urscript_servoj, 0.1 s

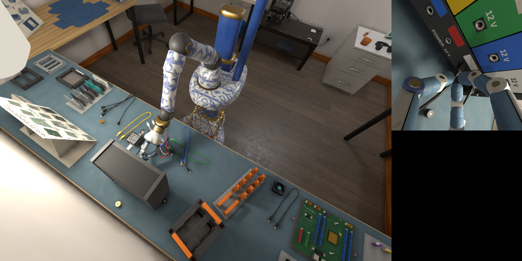R joints 18 45 12 110 2 -32 49, 701 -78 78, 84 -7 -53, 19 -89 42, 7, tips 0 -13 146, 10 5 145, -10 6 145. Torso joints 516. Base. Camera 938 270 953, -49 -18 -85, -44 90 7
servoj([0.3064, 0.7867, 0.2087, 1.9243, 0.0342, -0.5659, 0.8567])
rq_move(242)
set_thumb([0.000, -0.013, 0.146])
set_index([0.010, 0.005, 0.145])
set_middle([-0.010, 0.006, 0.145])
set_torso([0.516])
set_base([0.000, 0.000, 0.0000])

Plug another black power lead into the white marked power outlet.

servoj([0.3285, 0.6788, 0.2223, 2.0525, 0.0317, -0.5832, 0.8684])
rq_move(210)
set_thumb([0.000, -0.021, 0.147])
set_index([0.018, 0.010, 0.147])
set_middle([-0.017, 0.010, 0.147])
set_base([0.000, 0.000, 0.0001])
